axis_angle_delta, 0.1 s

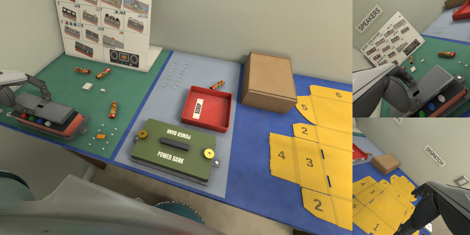R 314 -453 268, -1 0 -100, 100 0 -1, 96, tips 15 -12 123, 21 106 124, 4 106 125. L 309 493 86, 0 -1 -100, -100 -3 0, 40, tips 13 -19 124, 24 -72 125, 7 -75 125. Base. Head 18 57. Camera 178 22 424, 52 17 -84, 31 -95 0

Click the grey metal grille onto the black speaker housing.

left position: 0.0 0.0 -0.2; rotation: 0.00 0.00 1.00 0.5; gripper: 2.5; thumb: 0.3 -2.0 -0.4; index: -0.1 0.8 -0.2; middle: 0.0 1.1 -0.3
base: 0.0 0.0 0.0
